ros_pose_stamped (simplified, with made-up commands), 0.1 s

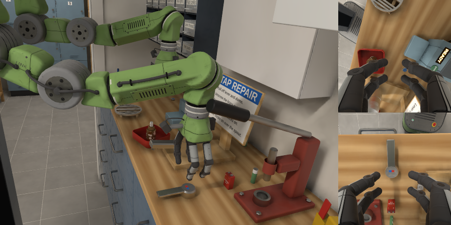R 552 -267 85, 0 1 -100, -20 98 1, 54, tips 18 -35 146, 18 35 147, -18 35 147, -18 -35 147. L 541 121 171, 0 0 -100, 84 54 0, 27, tips 18 21 147, 18 -21 147, -18 -22 147, -18 22 147. Base. Camera 379 -820 477, 17 90 -39, 98 -16 6
right_pose: {position: {x: 0.5520, y: -0.2669, z: 0.0855}, orientation: {x: 0.100, y: -0.995, z: -0.003, w: 0.002}}
right_gripper: {position: 0.0543}
right_thumb: {thumb_x: 0.0185, thumb_y: -0.0354, thumb_z: 0.1465}
right_index: {index_x: 0.0184, index_y: 0.0349, index_z: 0.1468}
right_middle: {middle_x: -0.0184, middle_y: 0.0348, middle_z: 0.1467}
right_ring: {ring_x: -0.0184, ring_y: -0.0352, ring_z: 0.1466}
left_pose: {position: {x: 0.5412, y: 0.1214, z: 0.1707}, orientation: {x: -0.479, y: -0.878, z: -0.002, w: 0.001}}
left_gripper: {position: 0.0266}
left_thumb: {thumb_x: 0.0184, thumb_y: 0.0214, thumb_z: 0.1468}
left_index: {index_x: 0.0184, index_y: -0.0212, index_z: 0.1468}
left_middle: {middle_x: -0.0184, middle_y: -0.0216, middle_z: 0.1467}
left_ring: {ring_x: -0.0184, ring_y: 0.0216, ring_z: 0.1467}
base: {forward: 0.0000, left: 0.0000, turn_left: 0.000}

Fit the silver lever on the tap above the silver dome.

right_pose: {position: {x: 0.5500, y: -0.2750, z: 0.0595}, orientation: {x: 0.099, y: -0.995, z: 0.000, w: 0.000}}
right_gripper: {position: 0.0542}
right_thumb: {thumb_x: 0.0190, thumb_y: -0.0362, thumb_z: 0.1461}
right_index: {index_x: 0.0184, index_y: 0.0352, index_z: 0.1465}
right_middle: {middle_x: -0.0184, middle_y: 0.0345, middle_z: 0.1466}
right_ring: {ring_x: -0.0184, ring_y: -0.0357, ring_z: 0.1466}
left_pose: {position: {x: 0.5411, y: 0.1214, z: 0.1706}, orientation: {x: -0.479, y: -0.878, z: -0.002, w: 0.001}}
left_gripper: {position: 0.0273}
left_thumb: {thumb_x: 0.0184, thumb_y: 0.0217, thumb_z: 0.1461}
left_index: {index_x: 0.0184, index_y: -0.0213, index_z: 0.1468}
left_middle: {middle_x: -0.0184, middle_y: -0.0211, middle_z: 0.1460}
left_ring: {ring_x: -0.0184, ring_y: 0.0210, ring_z: 0.1460}
base: {forward: 0.0000, left: 0.0001, turn_left: 0.000}
